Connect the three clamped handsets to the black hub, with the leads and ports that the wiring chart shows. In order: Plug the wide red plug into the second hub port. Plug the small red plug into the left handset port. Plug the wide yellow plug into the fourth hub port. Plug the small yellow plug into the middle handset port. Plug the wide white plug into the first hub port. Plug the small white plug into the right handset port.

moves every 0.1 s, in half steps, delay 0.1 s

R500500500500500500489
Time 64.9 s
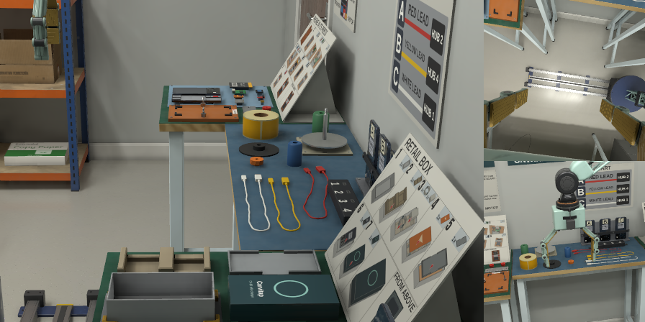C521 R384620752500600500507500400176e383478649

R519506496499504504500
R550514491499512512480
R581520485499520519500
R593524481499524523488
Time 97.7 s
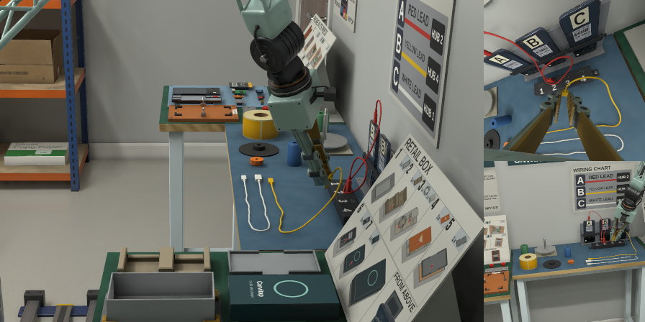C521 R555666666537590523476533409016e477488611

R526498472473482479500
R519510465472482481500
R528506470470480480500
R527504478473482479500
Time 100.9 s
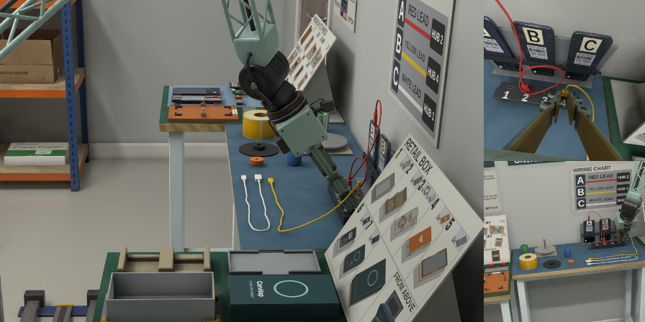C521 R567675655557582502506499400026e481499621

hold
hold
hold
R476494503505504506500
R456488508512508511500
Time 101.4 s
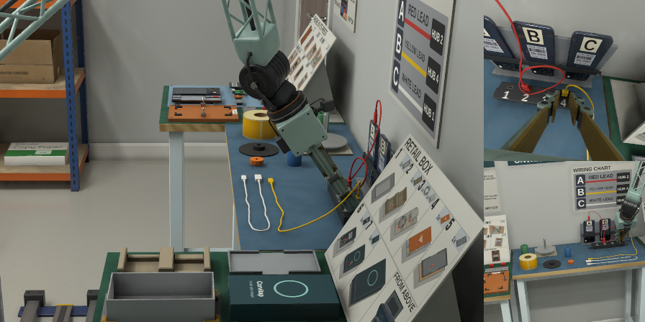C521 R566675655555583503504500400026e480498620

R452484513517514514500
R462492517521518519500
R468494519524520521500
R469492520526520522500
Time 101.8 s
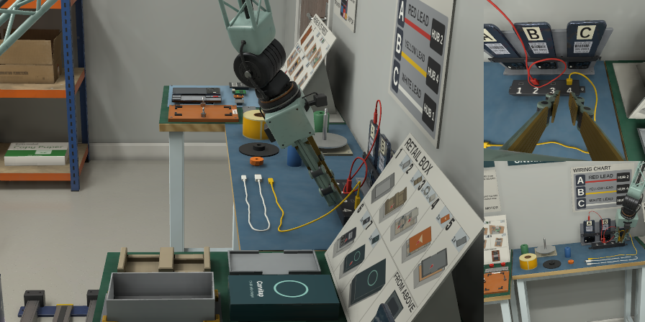C521 R557672659547588509490515402026e477492617

R470496523526520522500
R471494524524520521500
R473494525524520521500
R474496528526520522500
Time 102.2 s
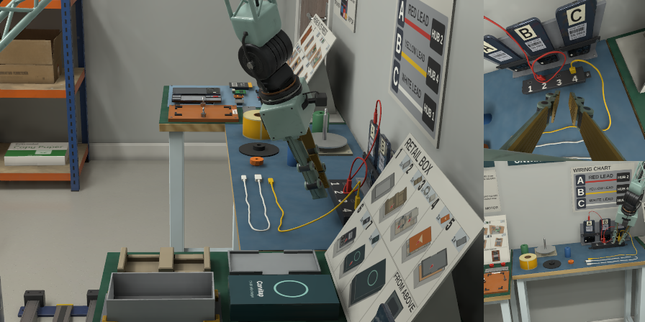C521 R550671664536592518472529409026e477489613

R475498529526520522500
R475496529526518522500
R475496529526518522500
R477496530525520524500
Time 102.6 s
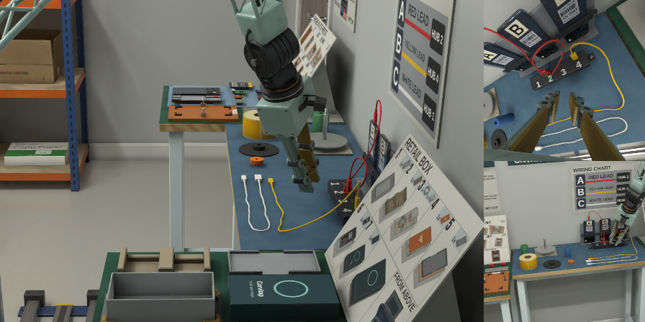C521 R545670670526592530453539421026e478488610

R479496531525520524500
R479498531525518524500
R480498532526518525500
R482498534526518525500
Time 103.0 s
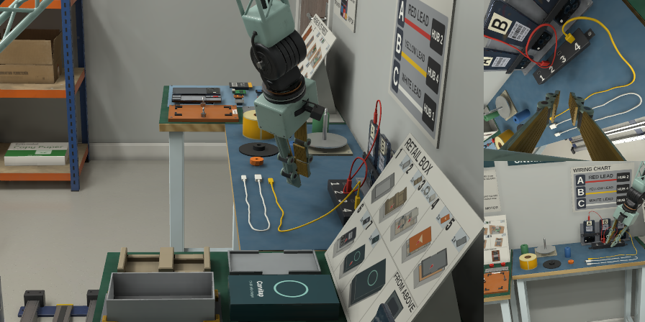C521 R540669677516589542435542437026e481489608

R482498534525518524500
R482498534524518526500
R482500534524518526500
R483500535524518526500
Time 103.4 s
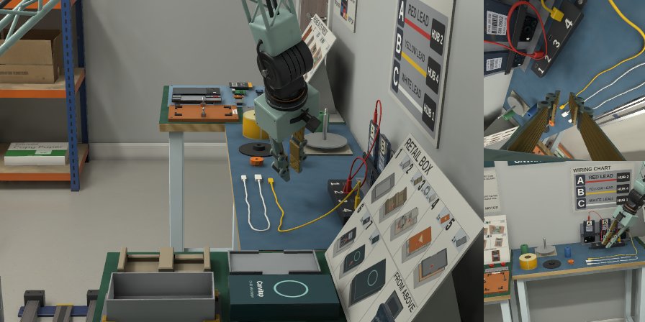C521 R536668684508584554419537454026e485493608

R483500535524518526500
R483502535524518526500
R483504535524518526500
R485506536525518527500
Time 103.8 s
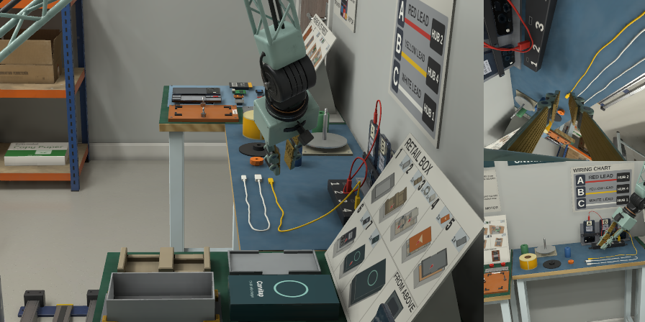C521 R532668692501575566408527471026e489498608

R485508536524518529500
R486508534522516527500
R487514533522516527500
R491518530522516525500
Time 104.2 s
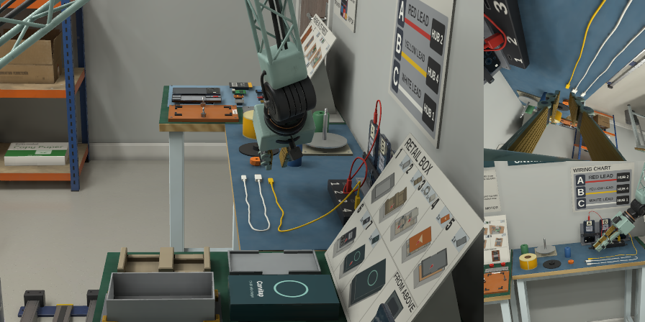C521 R529670700497565576401510487026e495506611

R494516523518512520500
R497512515513508513500
R499508504507504507500
hold
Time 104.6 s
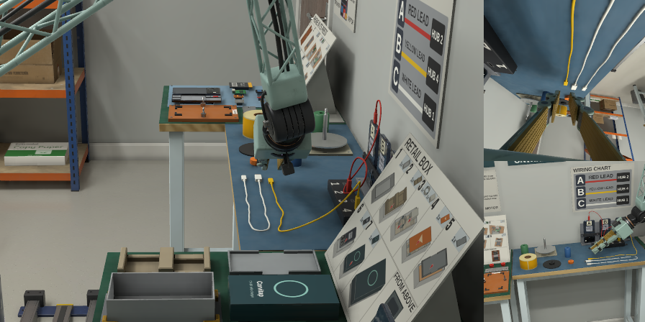C521 R528673703496557582400500495026e499513612

hold
R500502500
hold
hold
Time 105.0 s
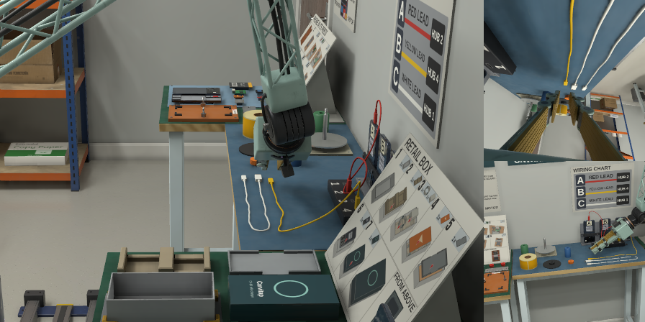C521 R528673703496557582400500495026e499514612

R500508510500500500492
R500518517
R500526522
R498528521501500498500
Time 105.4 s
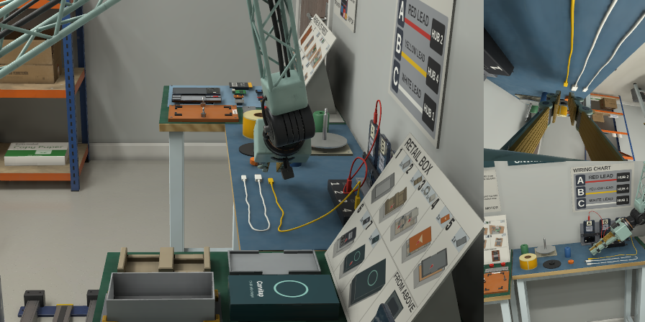C521 R528676706495557582400500494018e500517615

R498530518
R499530512
R501522506500502500500
R500512500
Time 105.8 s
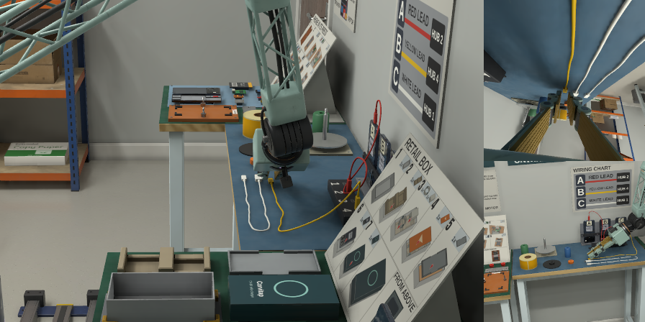C521 R528682709495557582400500494018e501523618

R498506499
hold
hold
R500500500500500500482
hold
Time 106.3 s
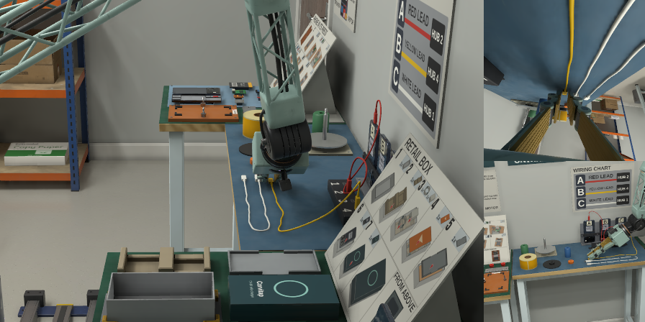C521 R528683709496557582400500495018e501523618

hold
hold
hold
hold
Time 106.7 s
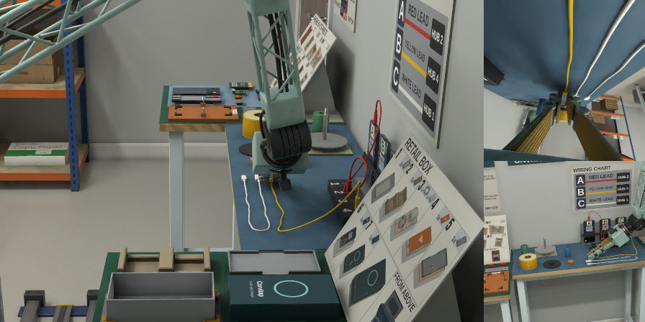C521 R528683709496557582400500495011e501523618

R505476496496496492500
R510454492494494481500
R513448487489490473500
R516458487484488470500
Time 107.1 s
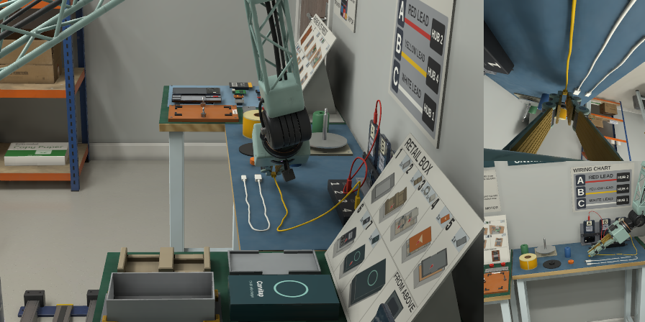C521 R530676707499560580401512490011e497514616

R517462485483488469500
R519460484484488467500
R521464483482486466500
R522464481481486468500
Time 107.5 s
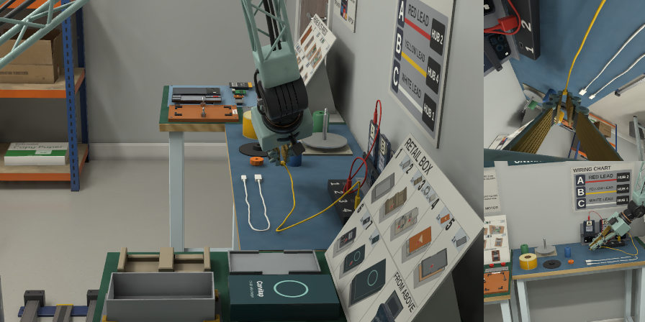C521 R534668704507568573409534477011e489502614

R522464481480486469500
R524466480480486469500
R526466479480486469500
R526466479478486468500
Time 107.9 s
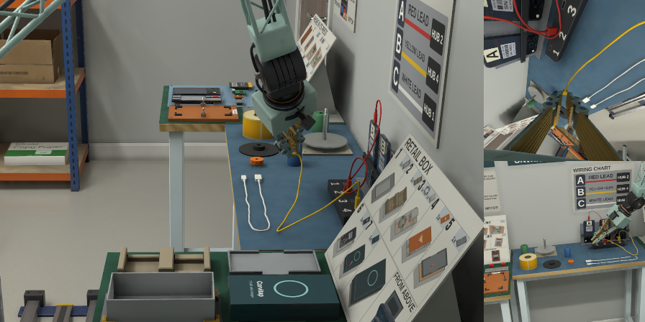C521 R539660699516574565422550462011e482493611

R526466479477486470500
R529466479477486470500
R530468477476484471500
R532468478476484471500
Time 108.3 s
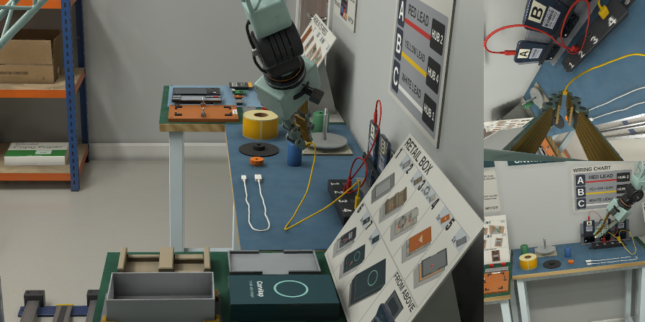C521 R546653694525579556440558445011e476485609

R532468478475484473500
R532468478475486473500
R535468478474486475500
R537470477471484475500
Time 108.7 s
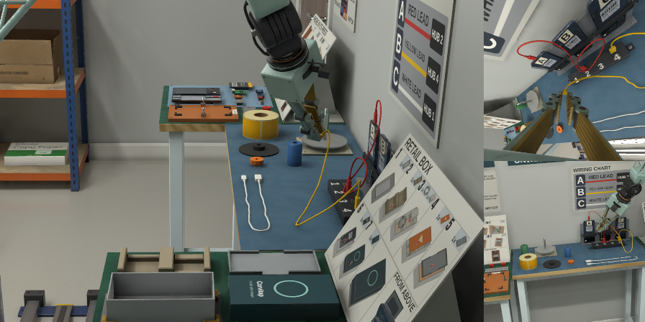C521 R552646689534582545459556428011e471480608

R537472477471484475500
R539468478473486476500
R542468481471486478500
R542472478470486480500
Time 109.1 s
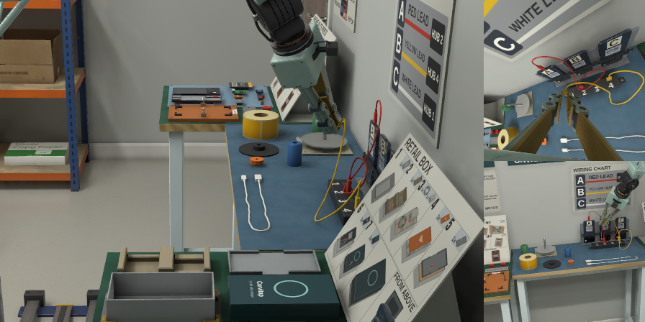C521 R560641683543584533478545414011e468477608

R550468481468486480500
R543478476465486483500
R548478479464484485500
R554482481465486483500
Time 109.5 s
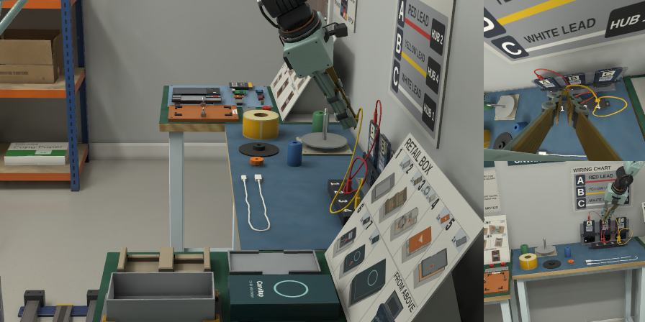C521 R570635679550585519494525403011e467478609

R553488483467486485500
R552494487469488486500
R546500493475492490500
R536506498486496493500
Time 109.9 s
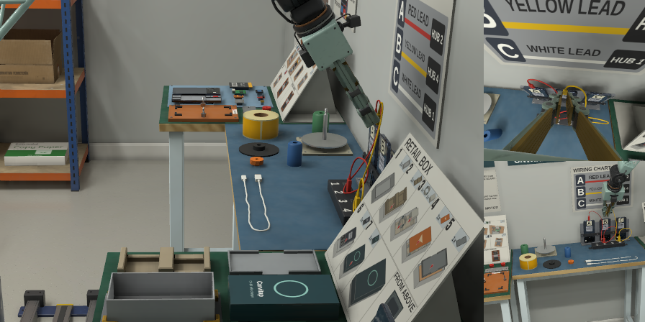C521 R581634675554584506505504400011e470483613

R522506500492498494500
R509502501
hold
R500502500501500498500
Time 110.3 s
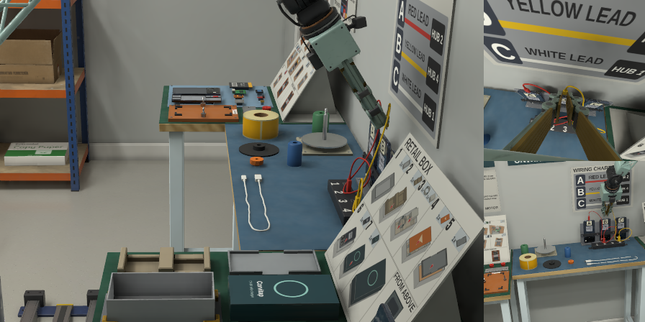C521 R584635675556582503506500400011e471485615

hold
hold
R500510500498500503500
R502520501497500508500
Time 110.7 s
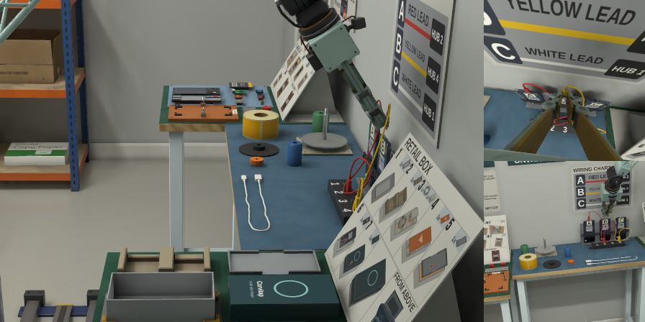C521 R584635675556583503506500400011e471485615

R502524501
R500516500
R499510502500500500500
R500512500
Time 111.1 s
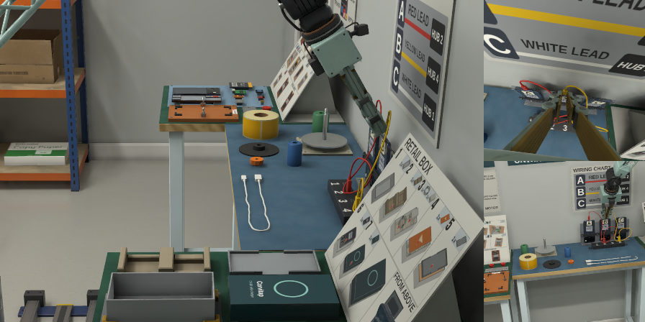C521 R584639676554584503506499400011e473488616

R500514500
R498516499
R500522500
R500524500
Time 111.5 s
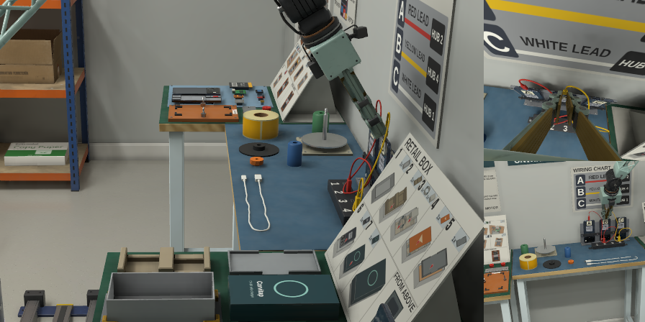C521 R584640676555584503506499400011e474489617

hold
hold
R498506499
R498498499
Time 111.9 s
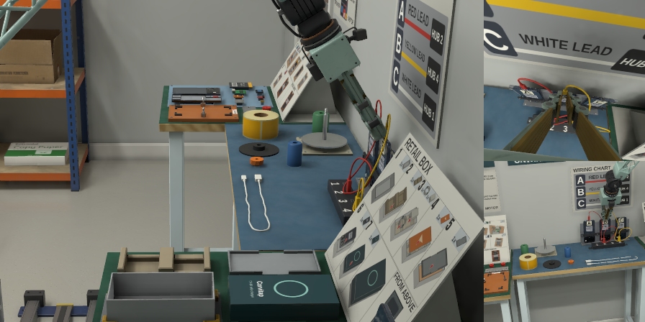C521 R584641676554584502505499400011e474489617

hold
R500498500
hold
hold
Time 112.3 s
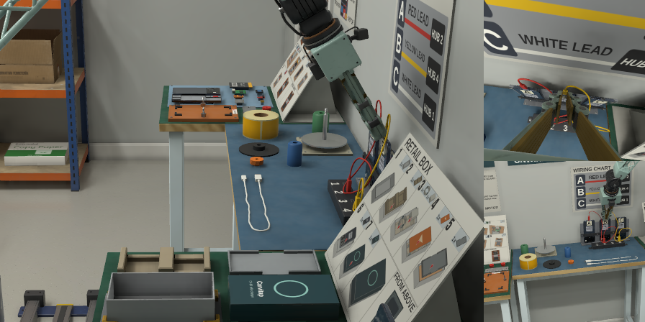C521 R584641676554584502505499400011e474489617

R500498500500500500515
R500500500
hold
hold
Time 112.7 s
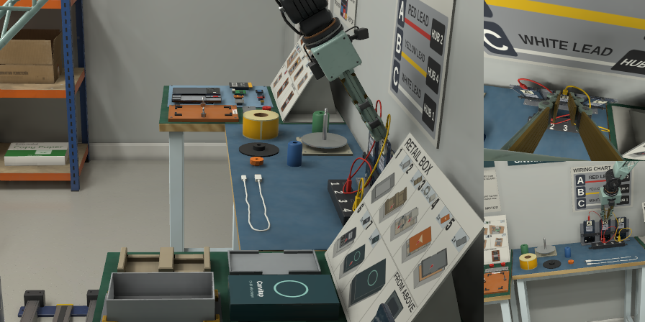C521 R584641676554584502505499400027e474489617

hold
hold
hold
R472498502508502503500
R446498504515506506500
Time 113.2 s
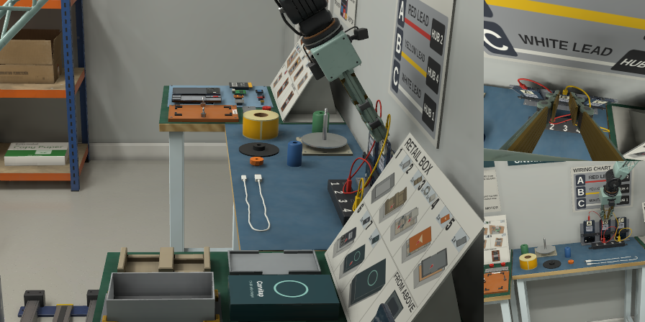C521 R583641676554584503505500400027e473488616

R439498507524510507500
R446506512529514510500
R450512512531518514500
R450512512531518514500
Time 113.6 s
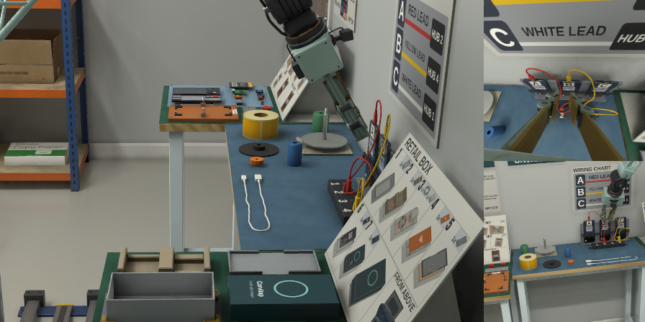C521 R571642678550585514496518402027e469482613

R452516513532516517500
R451518515532516517500
R453518516531518519500
R453522516530518520500
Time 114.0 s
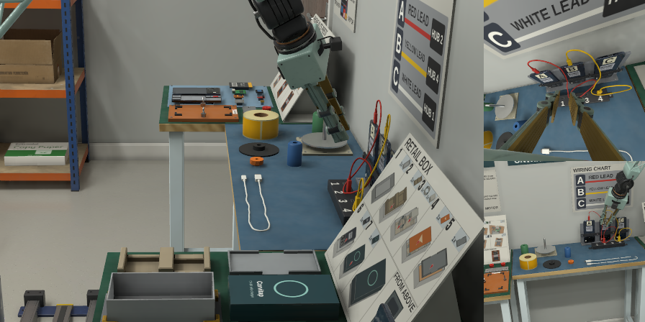C521 R561644681544586527480538410027e468479610

R455524516530516520500
R452528513529516522500
R454526514529516522500
R455526516527516524500
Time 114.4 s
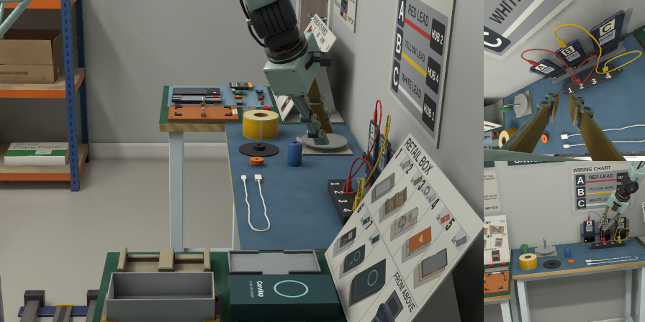C521 R552648686537585539461552424027e470480609

R459524518526516525500
R459526518525516527500
R462524517525516527500
R463524518525516527500
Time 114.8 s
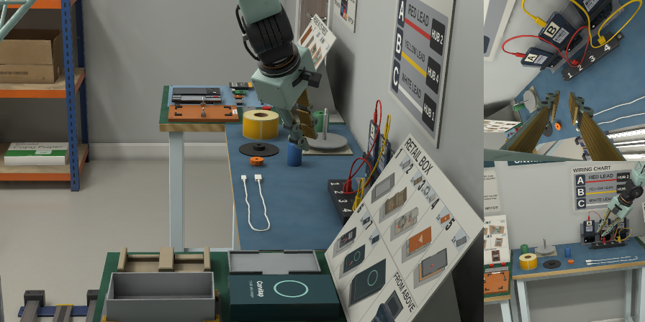C521 R543652690528582550442556440027e473482609

R465524520524516529500
R466524521523516530500
R468524519523514530500
R468524519521514529500
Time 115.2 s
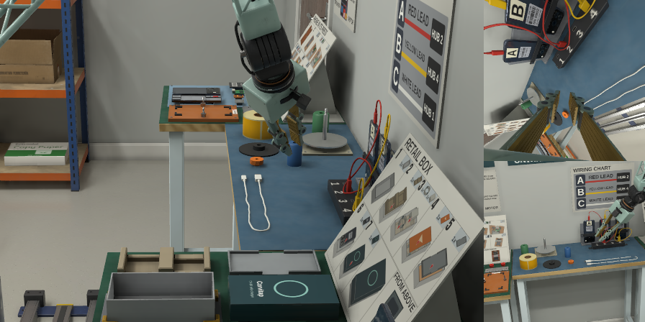C521 R535657694519578560425551458027e478487610

R470524519520514531500
R469526520522514532500
R472526520519514532500
R472524520519514532500
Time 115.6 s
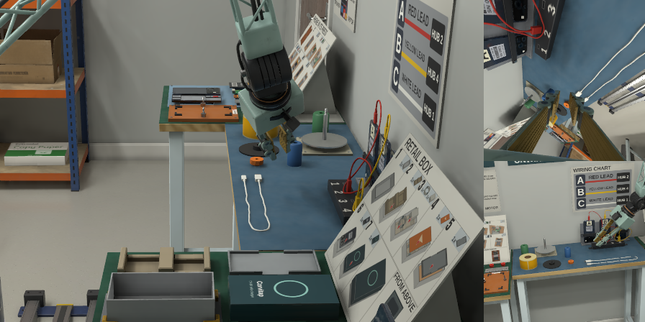C521 R528663698510572569411537475027e483494612

R474526521519512532500
R476530520519512532500
R479530520518512534500
R484528520517510531500
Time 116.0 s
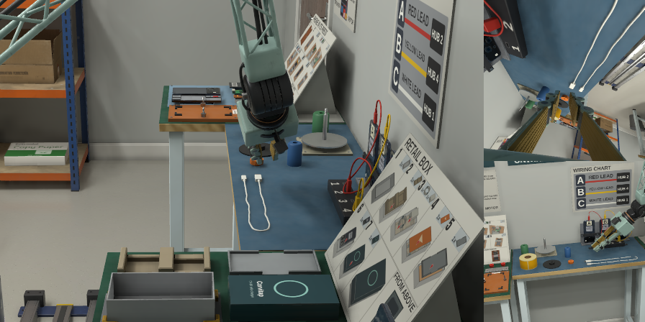C521 R522668703502564577402517488027e490504615

R489524517514508526500
R495518511509506518500
R499508504506502509500
hold
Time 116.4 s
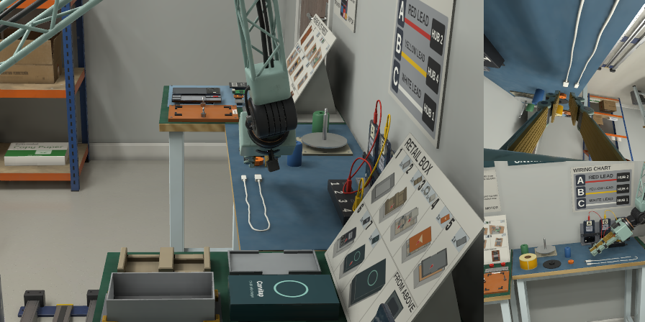C521 R520673706496558581400500495027e495512616

hold
hold
R501514513
R499526526501500498500
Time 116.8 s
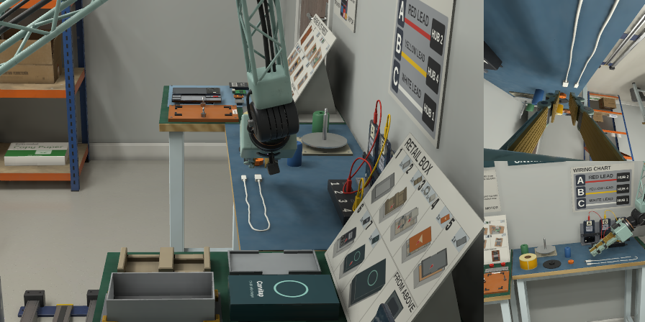C521 R520673706495557582400500495027e495513617

R498540528
R498540521
R501532513500502500500
R499522504
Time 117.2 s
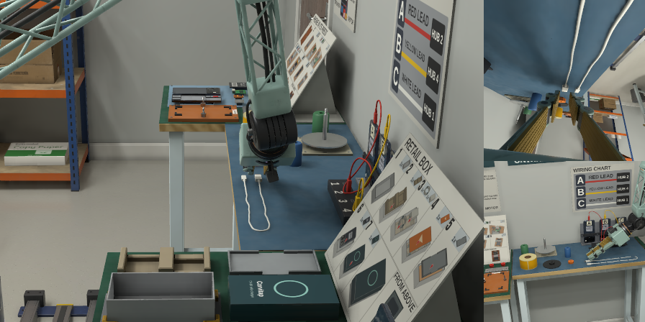C521 R520681711495557582400500494027e497521622

R500508500
hold
R500500500
R500500500500500500474
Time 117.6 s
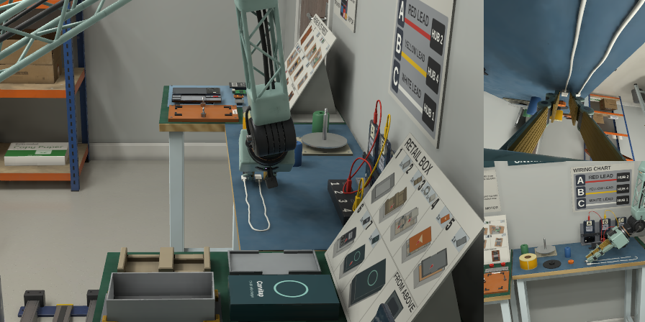C521 R520683712496557582400500495027e497522622

hold
hold
hold
hold
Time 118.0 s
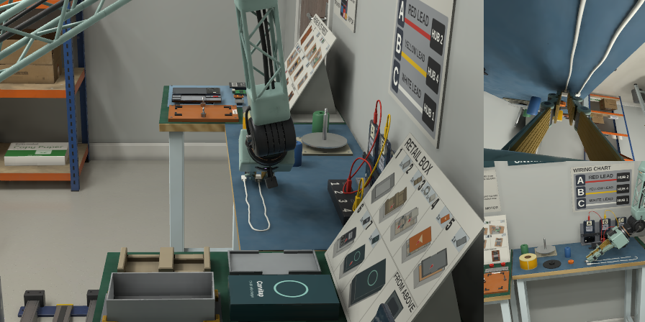C521 R520683712496557582400500495016e497522622

hold
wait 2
R505480496496496492500
R509462494492492483500
R510460492487488477500
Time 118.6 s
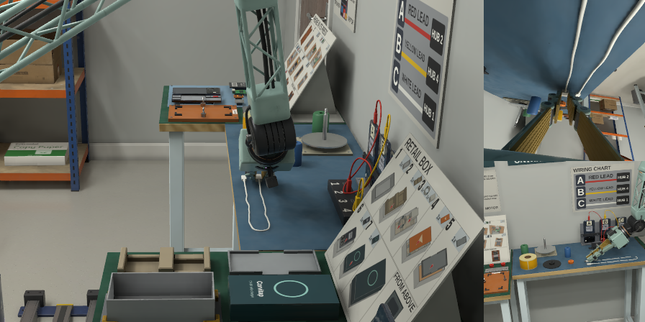C521 R521680711496558582400504493016e495517621

R515472493483486472500
R516478491483484469500
R518478491483484469500
R520482489481484470500
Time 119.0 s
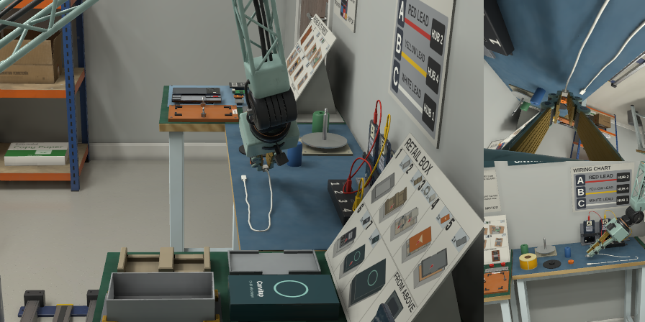C521 R524674709501566575405524480016e489507620

R522484489480484472500
R523484487479484471500
R525486488480484469500
R525486488479484471500
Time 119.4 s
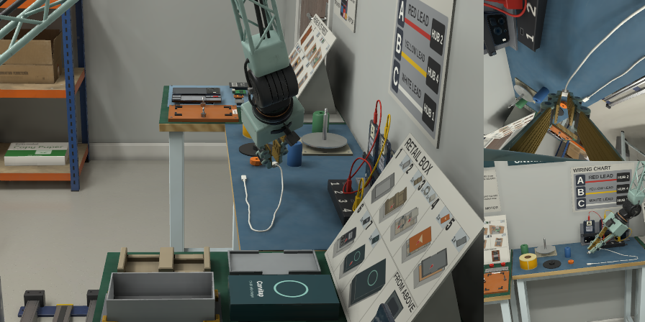C521 R529671707507575566416540463016e483500619

R528490488479486471500
R527490489478484473500
R526492486478484473500
R528494488478484473500
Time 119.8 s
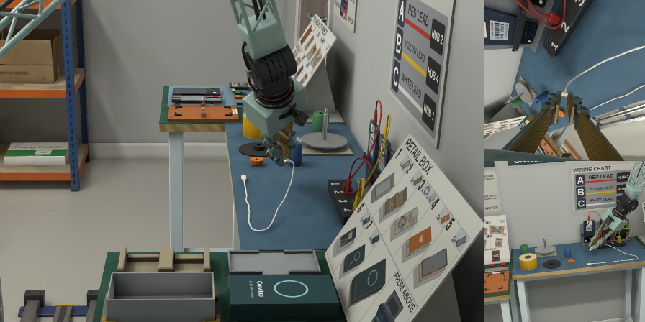C521 R535668704515582556431549447016e478495620

R528492488478482473500
R530492489475482473500
R530494489474484475500
R530496489474484475500
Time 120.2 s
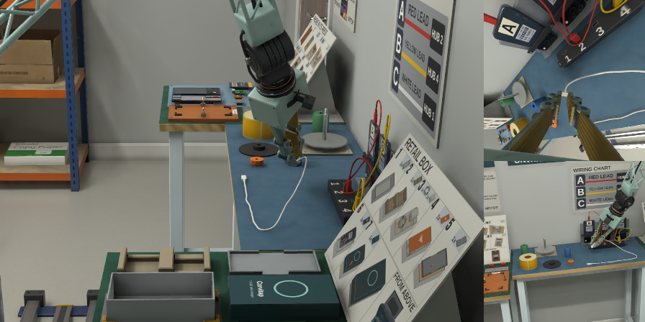C521 R541667701524586545450550430016e475493621

R531496490475484476500
R530496491475484476500
R531498490473482476500
R533498491471482478500
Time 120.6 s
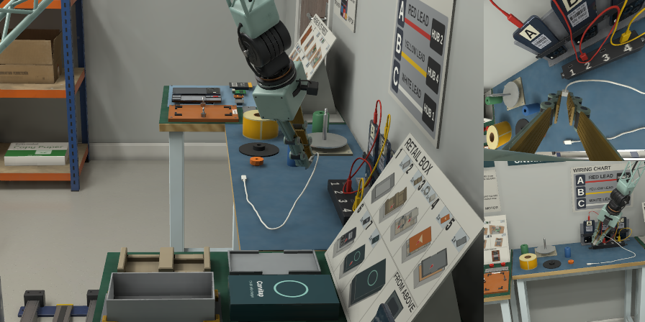C521 R547667698534588533469543415016e472494625

R532498493471484478500
R529500493470484480500
R534498497471484478500
R534504492470484480500
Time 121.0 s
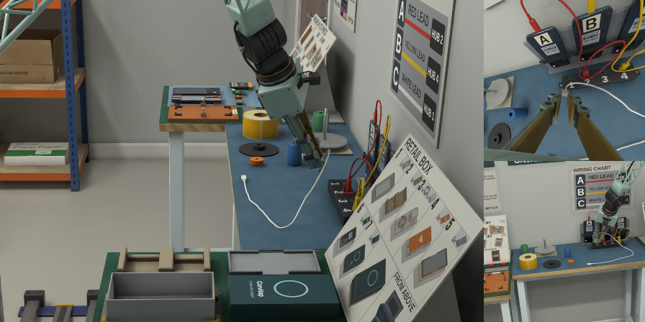C521 R554666696543588520487528405016e470496629

R534504497470484480500
R531506497469486481500
R528506498474486482500
R528506498480490486500
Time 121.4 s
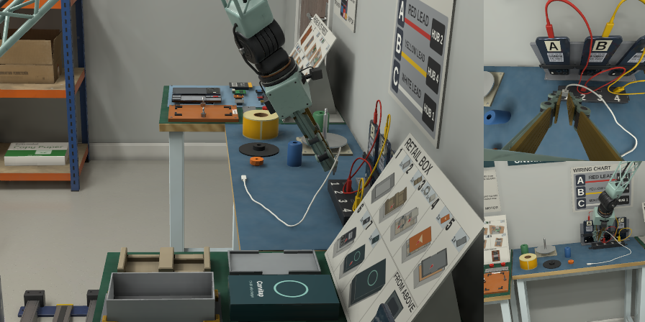C521 R561667694552585508502508400016e469502635

R524508500488496489500
R514506500
R504502501
hold
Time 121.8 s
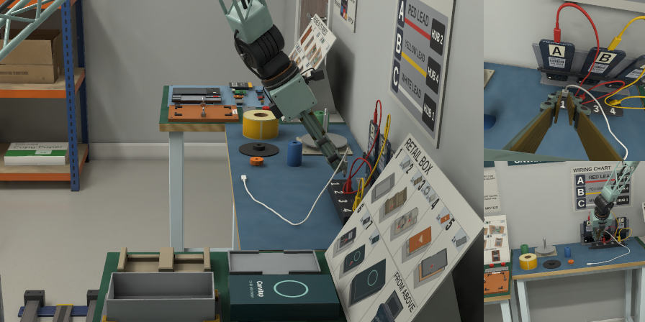C521 R565668694557582503505500400016e470505637

hold
R500512500
R500520500497500501500
R502522501
